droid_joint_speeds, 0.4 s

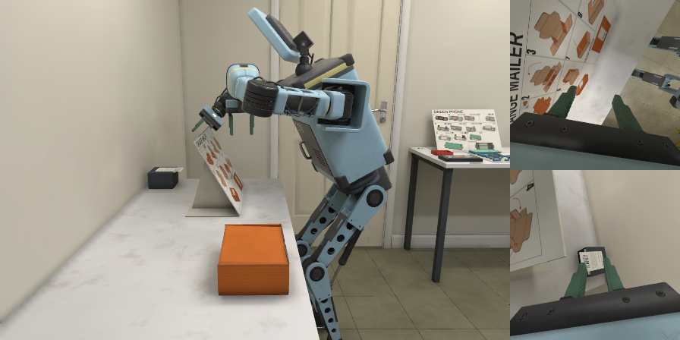R joints 131 60 -110 127 49 -43 -5, 546 -180 998, 69 39 -61, 70 -11 71, 30. L joints 122 31 -76 121 103 -102 2, 382 96 1033, 0 0 -100, -100 0 0, 66. Torso joints 406. Base. Camera 559 1531 1223, -15 -96 -23, -99 16 -1

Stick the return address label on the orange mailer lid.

[-0.61, -0.21, -0.01, -0.33, -0.73, 0.23, 0.31, 0.73, -0.01, 0.00, -0.01, 0.00, -0.01, 0.01, 0.00, 0.40, 0.004, 0.000, 0.000, 0.000]
